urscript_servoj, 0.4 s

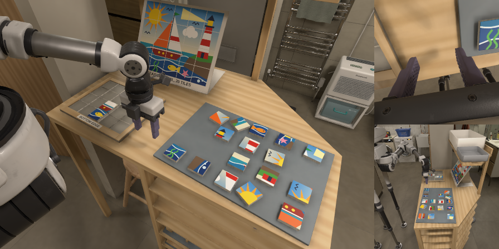R joints -79 104 97 135 85 75 -52, 573 75 62, 0 0 -100, -4 -100 0, 54. Torso joints 630. Base. Camera 222 -266 539, 62 36 -69, 50 -87 -1
servoj([-1.3806, 1.8157, 1.6902, 2.3539, 1.4805, 1.3172, -0.9088])
rq_move(129)
set_torso([0.630])
set_base([0.000, 0.000, 0.0000])

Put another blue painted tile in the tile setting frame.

servoj([-1.0317, 1.8141, 1.6971, 2.3856, 1.4920, 1.3072, -1.2898])
set_base([0.000, 0.000, -0.0001])
